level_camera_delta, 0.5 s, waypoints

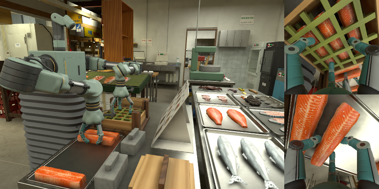R -216 397 727, 0 100 0, -23 0 -97, 50, tips 0 -37 147, 26 17 146, -26 17 146. L -120 339 972, 1 100 0, 97 -1 -24, 93, tips 0 55 147, 47 -27 146, -47 -27 146. Base. Camera 427, 0 24 97, 100 -1 0

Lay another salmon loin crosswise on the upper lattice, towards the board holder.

R509387525501501500485t500508499i498494499m502495499 L527483555500534500485t500494500i494504500m506504500 B501500500
